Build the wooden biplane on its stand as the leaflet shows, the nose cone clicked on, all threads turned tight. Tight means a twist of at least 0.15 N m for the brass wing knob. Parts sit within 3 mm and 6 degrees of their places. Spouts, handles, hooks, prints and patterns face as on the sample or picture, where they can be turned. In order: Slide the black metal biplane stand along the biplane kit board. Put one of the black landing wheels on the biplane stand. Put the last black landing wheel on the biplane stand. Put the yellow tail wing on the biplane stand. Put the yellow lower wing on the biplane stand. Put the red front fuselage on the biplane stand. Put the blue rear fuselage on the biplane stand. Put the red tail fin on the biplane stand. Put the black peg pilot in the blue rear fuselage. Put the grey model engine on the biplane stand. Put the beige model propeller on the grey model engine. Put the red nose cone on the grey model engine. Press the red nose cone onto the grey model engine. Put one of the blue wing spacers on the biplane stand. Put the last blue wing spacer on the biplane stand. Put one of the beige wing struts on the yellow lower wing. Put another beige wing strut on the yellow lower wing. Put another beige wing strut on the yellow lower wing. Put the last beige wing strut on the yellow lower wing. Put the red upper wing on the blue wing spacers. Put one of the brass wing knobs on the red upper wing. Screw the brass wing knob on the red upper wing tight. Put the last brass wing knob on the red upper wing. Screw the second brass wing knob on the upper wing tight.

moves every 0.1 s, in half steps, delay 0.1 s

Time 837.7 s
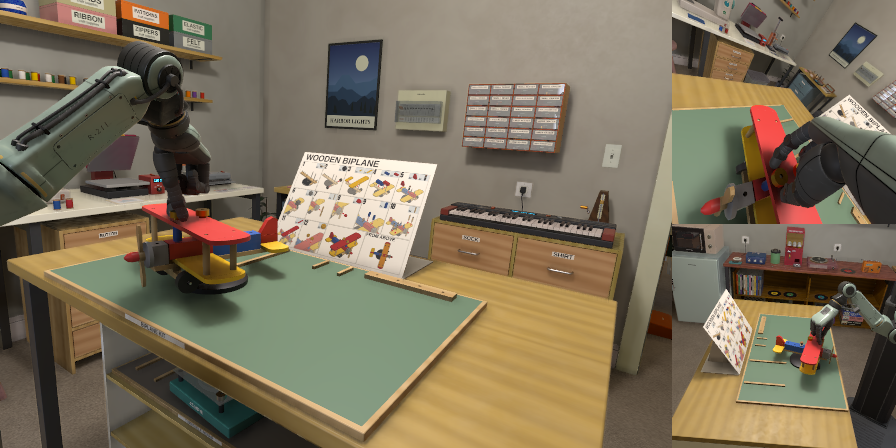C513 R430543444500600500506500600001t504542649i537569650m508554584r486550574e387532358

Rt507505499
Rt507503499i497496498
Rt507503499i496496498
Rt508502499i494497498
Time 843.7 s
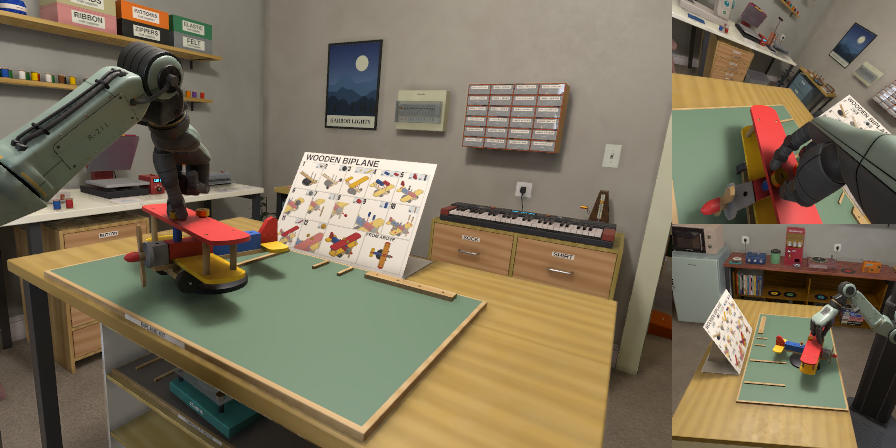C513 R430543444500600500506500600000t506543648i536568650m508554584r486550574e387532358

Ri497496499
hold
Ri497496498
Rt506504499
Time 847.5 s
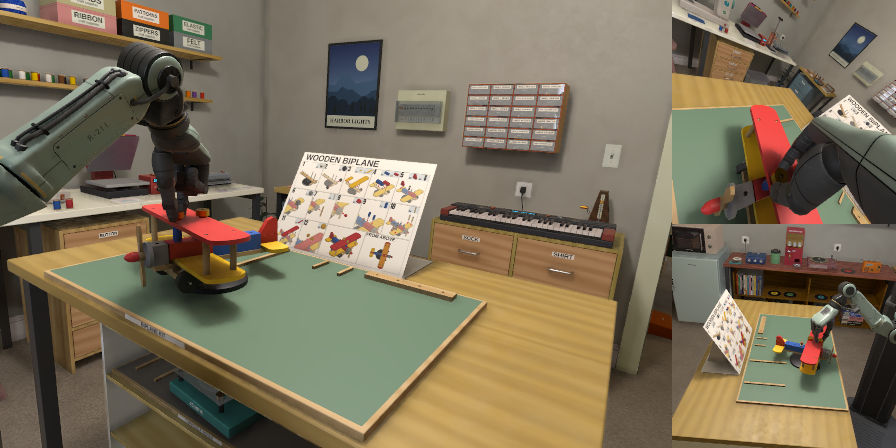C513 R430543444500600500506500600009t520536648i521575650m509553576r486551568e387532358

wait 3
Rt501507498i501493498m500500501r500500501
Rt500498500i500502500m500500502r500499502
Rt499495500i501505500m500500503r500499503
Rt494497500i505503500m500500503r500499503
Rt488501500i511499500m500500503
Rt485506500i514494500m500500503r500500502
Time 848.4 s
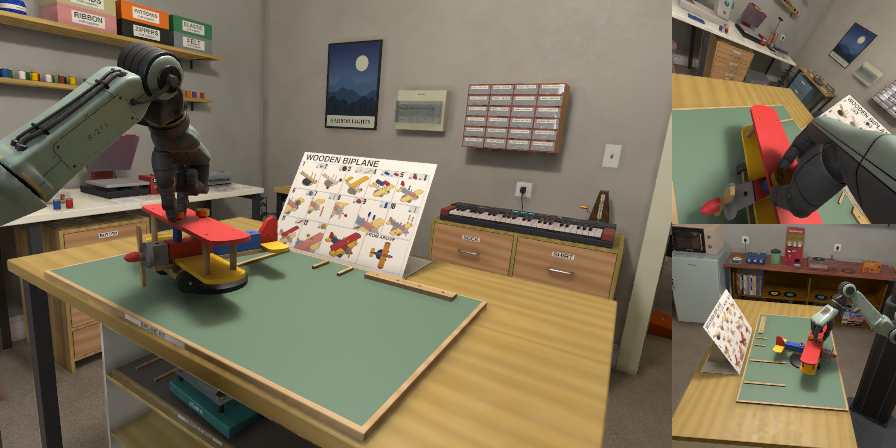C513 R430543444500600500506500600014t516532648i524578650m509553580r486550571e387532358

Rt488508500i512492500r500500502
Rt496509500i505492500m500500502
Rt504510499i498491498r500500501
Rt508511499i493490497r500500501
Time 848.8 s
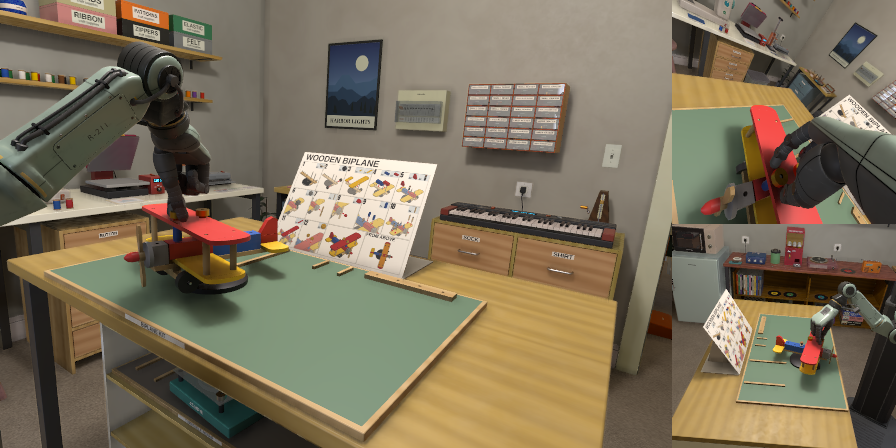C513 R430543444500600500506500600001t503542649i538569650m509553583r486550573e387532358

Rt509506500m500500501
Ri495493498r500500501
Rt509505499i496494498
Rt510505499i495494498
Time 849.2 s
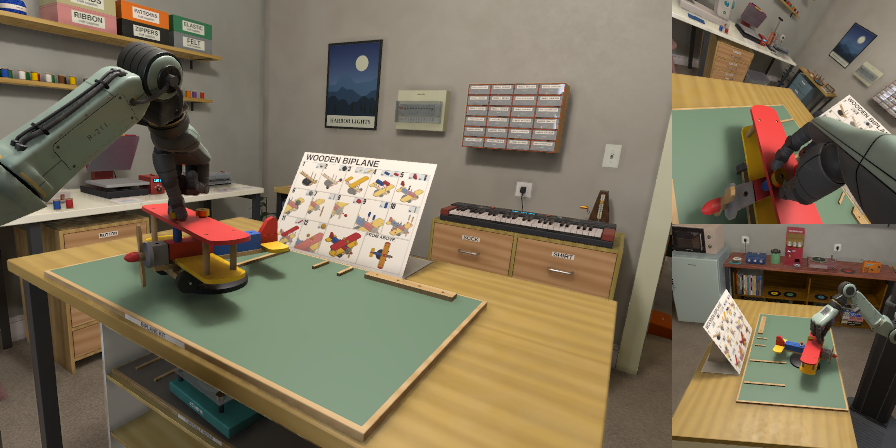C513 R430543444500600500506500600000t505543649i534569650m509553584r486550575e387532358

Rt511505498i494494497
Rt512506498i493494497m500500501
Rt513507498i494493497
Rt512509498i495492497r500500501
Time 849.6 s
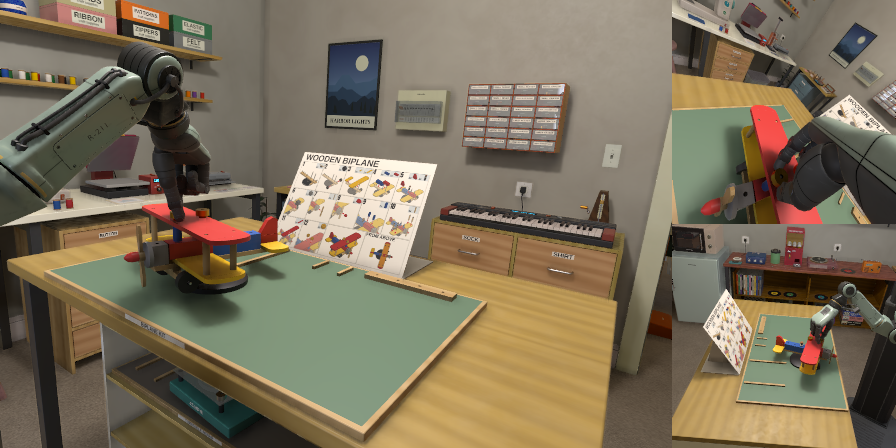C513 R430543444500600500506500600007t511538649i527574651m509553584r486550575e387532358

Rt510510497i496491497
Rt504500499i497500499
Rt502497499i499503499
Rt501496500i500504500
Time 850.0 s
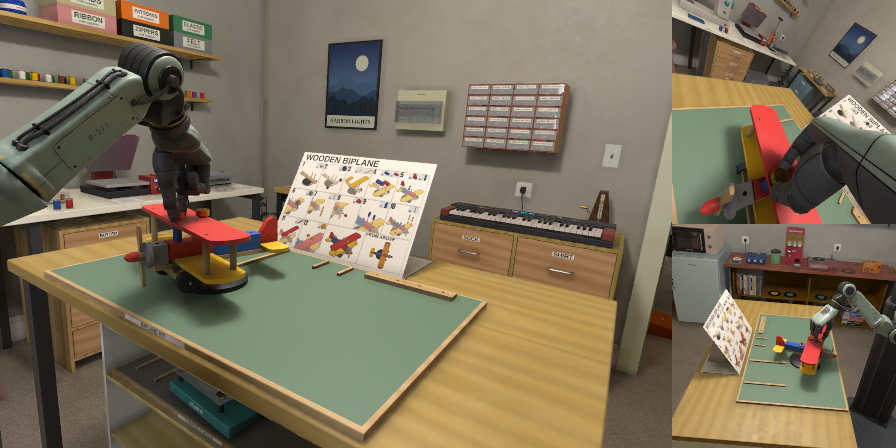C513 R430543444500600500506500600010t519535649i521576650m509553585r486550576e387532358

Rt497497500i503503500
Rt491500500i509500500
Rt486505500i514495500
Rt486508500i514492500
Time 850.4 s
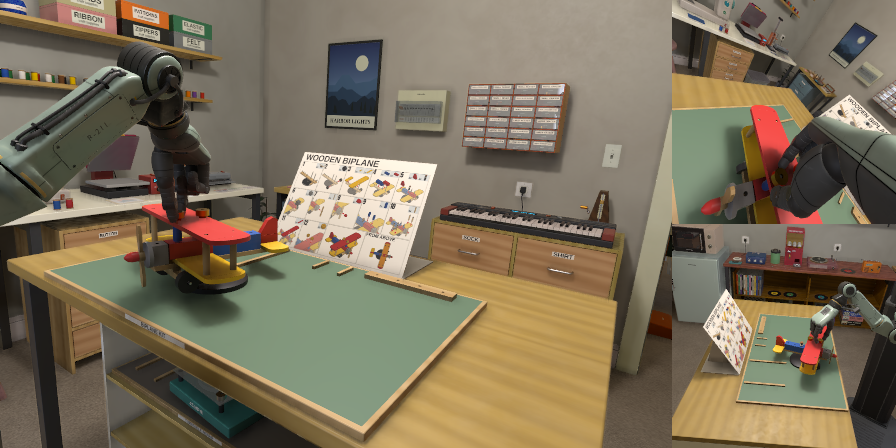C513 R430543444500600500506500600014t513533649i528579650m509553585r486550576e387532358

Rt492509500i507492500
Rt500509500i499491499
Rt507510499i494490498
Rt509510499i494490498
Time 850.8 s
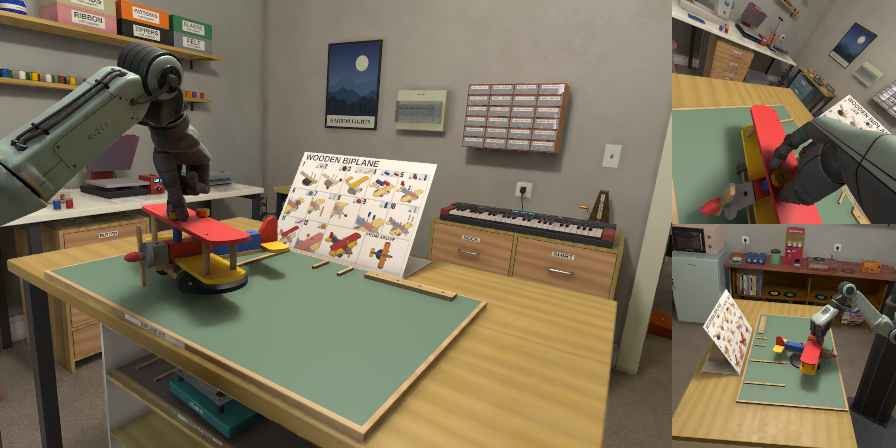C513 R430543444500600500506500600000t504543649i536568650m509553585r486550576e387532358

Rt509505500i496493498
Rt509504499i496494497
Rt510505499i495494497
Rt510505498i494494497
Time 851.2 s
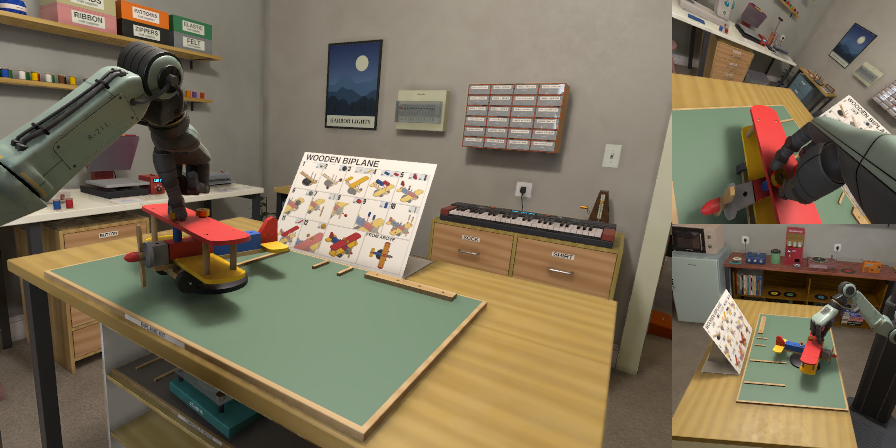C513 R430543444500600500506500600000t507542649i534569650m509553585r486550576e387532358

Rt510506498i493494497
Rt511507498i493493497
Rt511508497i494492497
Rt510509497i496491497
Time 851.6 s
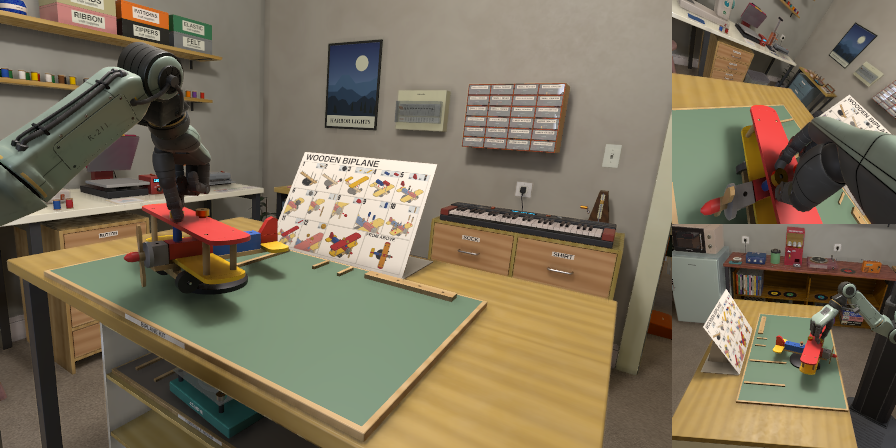C513 R430543444500600500506500600006t512538649i527573651m509553585r486550576e387532358

Rt508510497i498491497
Rt502498500i498503500
Rt501496500i499505500
Rt499496500i501505500
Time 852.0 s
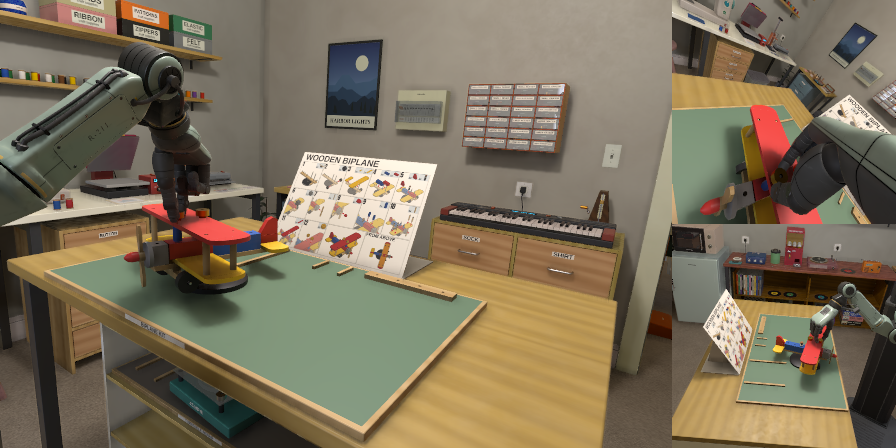C513 R430543444500600500506500600011t518535649i521576650m509553585r486550576e387532358

Rt494498500i507502500
Rt488503500i513497500
Rt485507500i514493500
Rt489509500i509492500
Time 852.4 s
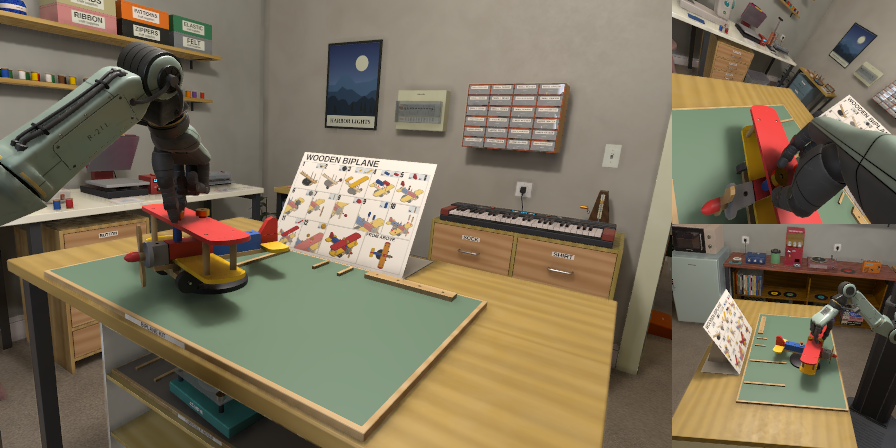C513 R430543444500600500506500600014t512533649i529578650m509553585r486550576e387532358

Rt497509499i502492499
Rt505510499i496490498
Rt509510499i495490498
Rt509505500i496493498
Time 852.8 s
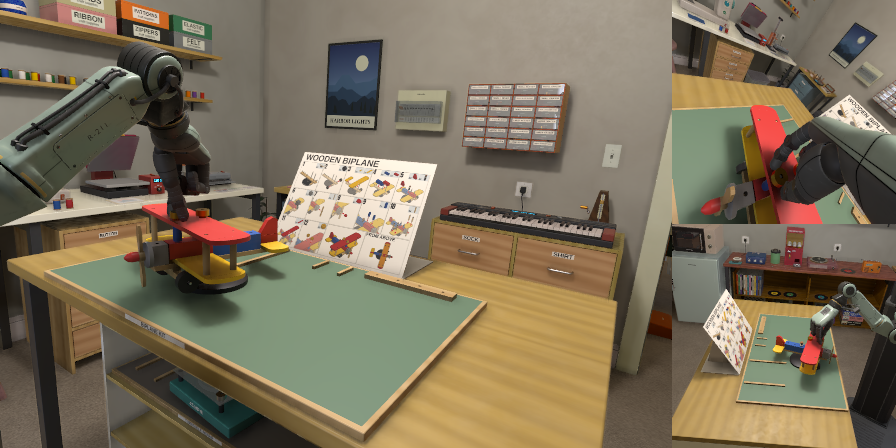C513 R430543444500600500506500600000t504544648i535568650m509553585r486550576e387532358

Ri496494498
Rt509504499i495494497
Rt510504499i494495497
Rt511505498i493494497
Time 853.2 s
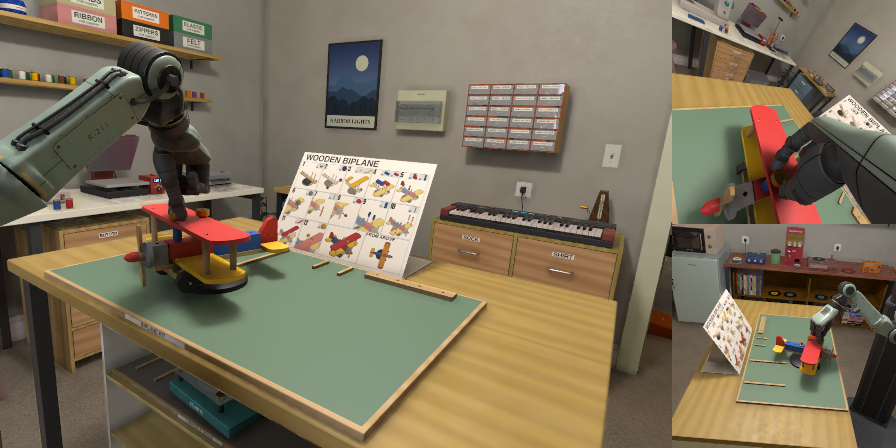C513 R430543444500600500506500600001t507542649i533570650m509553585r486550576e387532358

Rt512506498i494494497
Rt512507497i494493497
Rt512509497i495492497
hold
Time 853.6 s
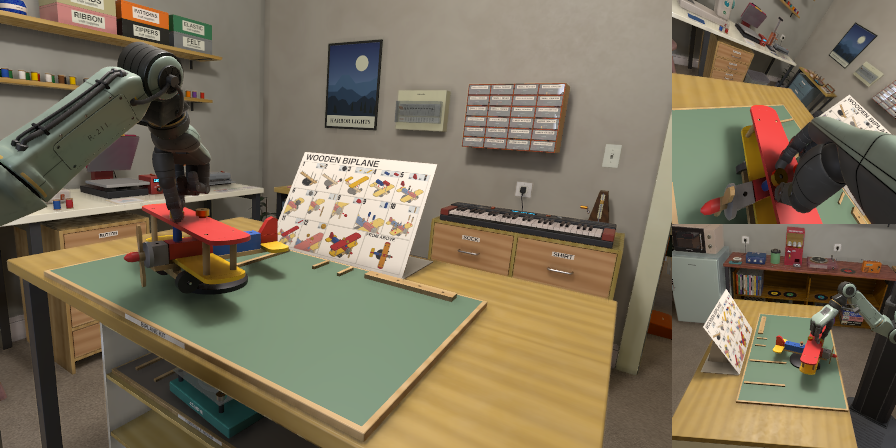C513 R430543444500600500506500600008t514537648i524574650m509553585r486550576e387532358

Rt504499500i497501500
Rt502497500i499504500
Rt502496500i500504500
Rt497498500i504502500
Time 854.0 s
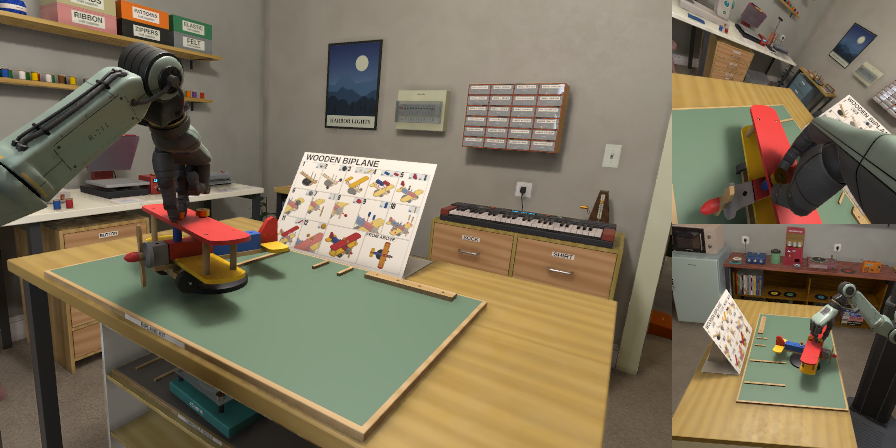C513 R430543444500600500506500600013t518534649i521577650m509553585r486550576e387532358

Rt490501500i510499500
Rt485506500i514495500
Rt487509500i513492500
Rt494509500i506492500
